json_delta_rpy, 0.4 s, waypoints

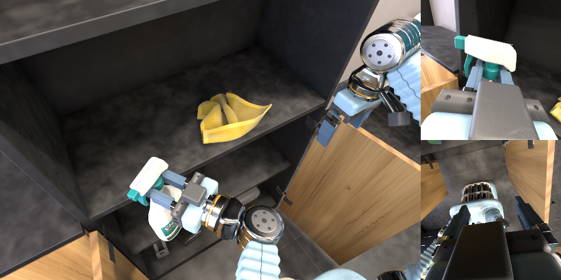R 425 -203 956, 0 0 -100, 0 -100 0, 94. L 515 224 967, 84 55 0, 55 -84 0, 33. Camera 242 250 1437, 52 -30 -80, -51 -86 0

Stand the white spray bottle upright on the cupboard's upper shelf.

{"right": {"position": {"x": -0.5, "y": -0.2, "z": 0.2}}, "left": {"position": {"x": -0.7, "y": 12.6, "z": -99.3}, "rotation": {"roll": -0.1, "pitch": -0.1, "yaw": 8.9}, "grip": 0.00}}
